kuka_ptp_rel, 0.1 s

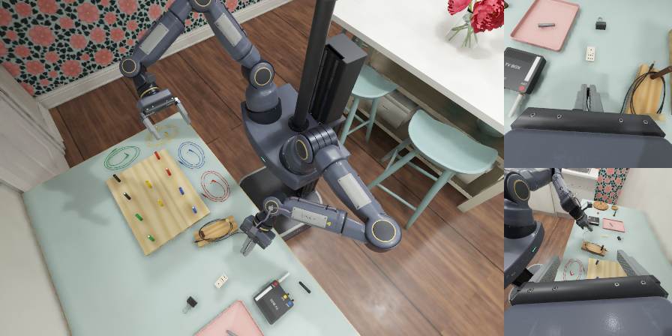R joints 7 28 11 90 36 75 58, 462 -59 322, -15 86 -49, 94 28 21, 110. L joints 86 70 74 136 -143 70 -98, 419 350 61, 63 22 -74, 33 -94 0, 5. Torso joints 579. Camera 507 564 1043, -24 -44 -87, -88 48 0

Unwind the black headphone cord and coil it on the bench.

R: PTP_REL {A1 -0.02, A2 -0.01, A3 0.00, A4 -0.05, A5 0.00, A6 0.04, A7 0.05}
L: PTP_REL {A1 -0.72, A2 -0.09, A3 0.79, A4 1.67, A5 -2.33, A6 1.83, A7 1.15}
L: GRIP(0.0)
